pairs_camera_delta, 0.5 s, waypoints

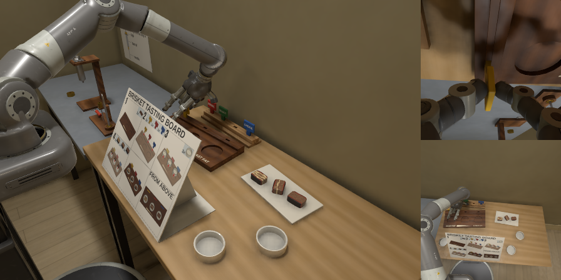R -97 -142 1250, -40 56 73, -70 33 -64, 6, tips 0 -16 176, 30 95 176, 0 13 178, -30 95 177. Base. Camera 651, -1 -84 -54

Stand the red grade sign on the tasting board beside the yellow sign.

position x=+14 y=-38 z=-15 rotation rx=+1.8 ry=-3.2 rz=-6.0 grip=+26 thumb thumb_x=+0 thumb_y=-13 thumb_z=+0 index index_x=+0 index_y=+24 index_z=-15 middle middle_x=+0 middle_y=+14 middle_z=+0 ring ring_x=+0 ring_y=+19 ring_z=-11 | base forward=+0 left=+0 turn_left=+0.0
